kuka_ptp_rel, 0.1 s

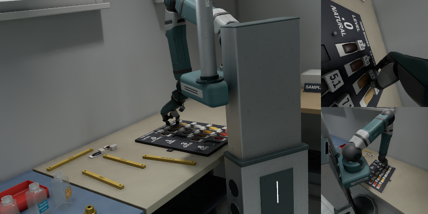R joints -18 57 130 -47 -37, 465 120 28, 25 -30 -92, 69 72 -5, 11, tips 14 29 124, 16 64 125, 6 44 65. Torso joints 799. Base. Camera -1137 708 582, 92 -31 -26, -34 -93 -11

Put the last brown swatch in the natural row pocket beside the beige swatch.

PTP_REL {A1 -0.01, A2 -1.16, A3 0.69, A4 0.45, A5 0.01}
GRIP(11.8)
